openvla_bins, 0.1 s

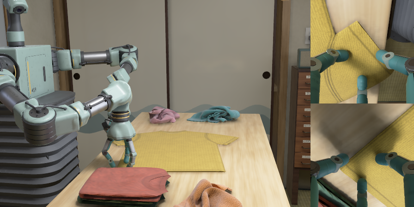R -111 202 1274, 3 98 20, 97 -7 23, 49, tips 0 -33 147, 28 16 147, -28 16 147. L -148 143 1580, 3 98 20, -94 9 -31, 50, tips 0 33 147, 28 -16 146, -28 -16 146. Base. Camera 1290, -3 -98 -20

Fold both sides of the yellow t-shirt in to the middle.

128 128 128 128 128 128 89 128 128 128 128 128 128 128 128 128 128 129 128 128 128 128 90 128 128 128 128 128 128 128 128 128 128 128 128
